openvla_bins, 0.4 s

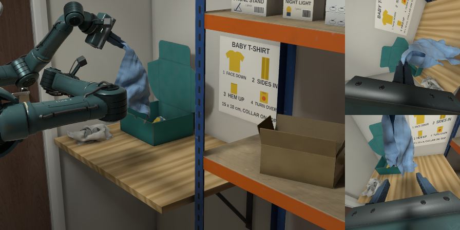R -237 -69 1721, 60 18 78, 76 19 -62, 72. L -176 -243 1778, 65 37 67, -42 90 -8, 2. Base. Camera 754, -1 -95 -31

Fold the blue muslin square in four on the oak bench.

146 120 156 128 140 132 94 128 128 128 128 128 128 5 128 128 128
